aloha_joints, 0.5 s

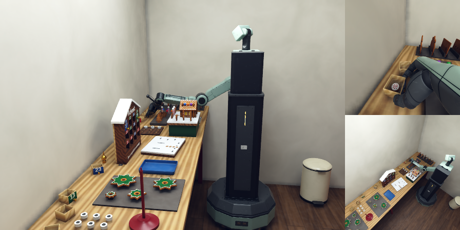R joints -97 52 48 -43 -76 112, 120 828 887, 1 57 -82, 100 -2 0, 32, tips 20 21 149, 20 92 150, 8 52 78, -13 50 70. Torso joints 545. Base. Camera -2396 171 1611, 95 16 -28, 16 -99 -2
[-1.697, 0.914, 0.831, -0.754, -1.321, 1.955, 0.28, 0.020, 0.021, 0.149, 0.020, 0.092, 0.150, 0.008, 0.052, 0.078, -0.013, 0.050, 0.070, 0.545, 0.000, 0.000, 0.000]

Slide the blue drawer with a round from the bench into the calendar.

[-1.699, 0.948, 0.963, -0.739, -1.437, 1.846, 0.15, 0.022, 0.040, 0.146, 0.022, 0.073, 0.147, 0.008, 0.053, 0.076, -0.013, 0.051, 0.067, 0.545, 0.000, 0.000, 0.000]
